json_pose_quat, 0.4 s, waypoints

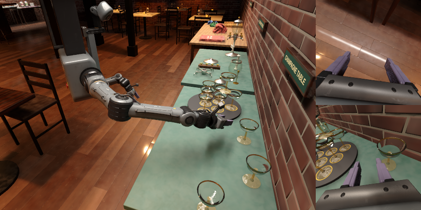R 586 -707 858, 92 5 -39, 5 -100 0, 42. L 468 254 530, 42 -25 -87, -54 -84 -2, 94. Base. Camera -104 -1234 1450, 40 75 -53, 88 -48 -1
{"right": {"position": [0.586, -0.707, 0.858], "rotation": [0.013, -0.834, -0.023, -0.551], "gripper": 0.042}, "left": {"position": [0.468, 0.254, 0.530], "rotation": [0.060, 0.927, -0.275, 0.246], "gripper": 0.094}, "base": [0.000, 0.000, 0.000]}

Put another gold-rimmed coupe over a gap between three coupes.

{"right": {"position": [0.602, -0.760, 0.804], "rotation": [-0.097, -0.821, 0.148, -0.543]}, "left": {"position": [0.468, 0.255, 0.531]}}
